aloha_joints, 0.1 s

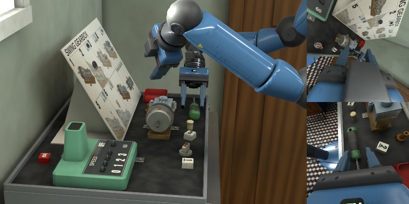R joints 14 31 52 42 -98 71, 577 -187 21, -6 70 -71, 100 9 0, 49. L joints 6 27 97 42 -96 41, 647 130 239, 40 -63 -67, 36 -57 74, 52. Torso joints 845. Base. Camera 428 1333 596, 17 -92 -35, -98 -18 2
[0.113, 0.467, 1.695, 0.734, -1.671, 0.719, 0.55, 0.247, 0.534, 0.911, 0.741, -1.713, 1.241, 0.52, 0.845, 0.000, 0.000, 0.000]

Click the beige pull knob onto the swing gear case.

[0.113, 0.466, 1.697, 0.735, -1.672, 0.720, 0.55, 0.248, 0.532, 0.918, 0.742, -1.717, 1.243, 0.52, 0.845, 0.000, 0.000, 0.000]
